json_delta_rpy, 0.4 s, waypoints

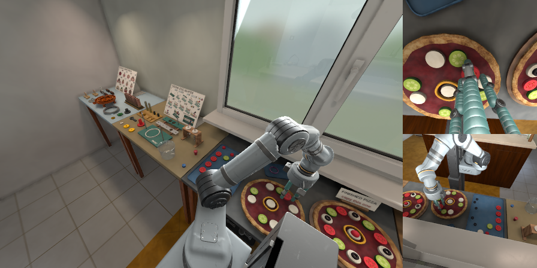R -87 -465 62, 1 1 -100, -59 -81 -1, 42. Base. Camera -5 103 761, 51 -59 -63, -76 -65 0

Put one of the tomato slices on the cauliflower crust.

{"arm": {"position": {"x": -14.5, "y": -6.0, "z": -20.0}, "rotation": {"roll": -0.4, "pitch": 0.3, "yaw": -0.9}, "grip": 0.31}}
